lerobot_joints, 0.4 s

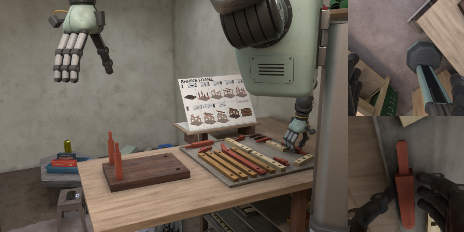R joints 34 102 -128 99 10 -4 36, 47 -640 31, 11 -10 -99, 68 73 1, 31, tips 0 -25 145, 23 24 146, 0 24 147, -23 24 147. L joints -15 138 28 121 -66 41 -121, 430 314 485, 0 0 -100, 0 -100 0, 126, tips 0 76 145, 23 -74 147, 0 -74 147, -23 -74 147. Torso joints 927. Base. Camera -80 901 559, 43 -87 -24, -90 -44 -3
{"right_j1.pos": 34.3, "right_j2.pos": 101.8, "right_j3.pos": -127.8, "right_j4.pos": 99.0, "right_j5.pos": 10.2, "right_j6.pos": -4.1, "right_j7.pos": 35.5, "right_grip.pos": 25, "right_thumb_x.pos": 0.0, "right_thumb_y.pos": -25.1, "right_thumb_z.pos": 144.7, "right_index_x.pos": 23.0, "right_index_y.pos": 23.7, "right_index_z.pos": 146.1, "right_middle_x.pos": 0.0, "right_middle_y.pos": 24.1, "right_middle_z.pos": 146.7, "right_ring_x.pos": -23.0, "right_ring_y.pos": 23.7, "right_ring_z.pos": 146.7, "left_j1.pos": -15.3, "left_j2.pos": 137.9, "left_j3.pos": 28.2, "left_j4.pos": 120.8, "left_j5.pos": -66.3, "left_j6.pos": 40.7, "left_j7.pos": -121.5, "left_grip.pos": 100, "left_thumb_x.pos": 0.0, "left_thumb_y.pos": 75.8, "left_thumb_z.pos": 144.9, "left_index_x.pos": 23.0, "left_index_y.pos": -74.1, "left_index_z.pos": 146.5, "left_middle_x.pos": 0.0, "left_middle_y.pos": -74.1, "left_middle_z.pos": 146.5, "left_ring_x.pos": -23.0, "left_ring_y.pos": -74.1, "left_ring_z.pos": 146.5, "t1.pos": 926.8, "forward.pos": 0.0, "left.pos": 0.0, "turn_left.pos": 0.0}

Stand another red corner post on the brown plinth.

{"right_j1.pos": 34.0, "right_j2.pos": 101.7, "right_j3.pos": -127.6, "right_j4.pos": 99.0, "right_j5.pos": 10.2, "right_j6.pos": -4.1, "right_j7.pos": 35.6, "right_grip.pos": 17, "right_thumb_x.pos": 0.0, "right_thumb_y.pos": -20.1, "right_thumb_z.pos": 144.7, "right_index_x.pos": 23.0, "right_index_y.pos": 17.7, "right_index_z.pos": 146.1, "right_middle_x.pos": 0.0, "right_middle_y.pos": 18.9, "right_middle_z.pos": 146.7, "right_ring_x.pos": -23.0, "right_ring_y.pos": 18.5, "right_ring_z.pos": 146.7, "left_j1.pos": -15.3, "left_j2.pos": 137.9, "left_j3.pos": 28.2, "left_j4.pos": 120.8, "left_j5.pos": -66.3, "left_j6.pos": 40.7, "left_j7.pos": -121.4, "left_grip.pos": 100, "left_thumb_x.pos": 0.0, "left_thumb_y.pos": 75.8, "left_thumb_z.pos": 144.9, "left_index_x.pos": 23.0, "left_index_y.pos": -74.1, "left_index_z.pos": 146.5, "left_middle_x.pos": 0.0, "left_middle_y.pos": -74.1, "left_middle_z.pos": 146.5, "left_ring_x.pos": -23.0, "left_ring_y.pos": -74.1, "left_ring_z.pos": 146.5, "t1.pos": 926.7, "forward.pos": 0.1, "left.pos": 0.0, "turn_left.pos": 0.0}
